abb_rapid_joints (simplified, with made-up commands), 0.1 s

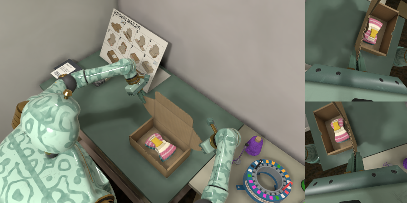R joints 66 31 -57 70 116 -99 -25, 562 -166 210, 4 46 -89, 100 -7 0, 2. L joints 57 40 -51 80 113 -94 -22, 537 211 190, 10 -50 -86, -98 -21 1, 3. Torso joints 480. Base. Camera 10 -452 1258, 41 46 -79, 75 -66 0
T_ROB_R: MoveAbsJ [66.1,31.1,-57.2,69.5,115.5,-99.4,-25.1], v10, fine, tool0;
T_ROB_R: g_MoveTo 2.4;
T_ROB_L: MoveAbsJ [56.6,40.4,-50.9,79.9,112.8,-93.7,-22.0], v10, fine, tool0;
T_ROB_L: g_MoveTo 2.7;
Set_torso [480.1];
Set_base [0.0,0.0,0.0];

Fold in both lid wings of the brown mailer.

T_ROB_R: MoveAbsJ [61.9,37.8,-58.2,85.6,105.2,-89.0,-6.2], v800, fine, tool0;
T_ROB_R: g_MoveTo 0.0;
T_ROB_L: MoveAbsJ [51.5,46.2,-51.5,95.1,100.0,-83.0,-2.5], v800, fine, tool0;
T_ROB_L: g_MoveTo 0.0;
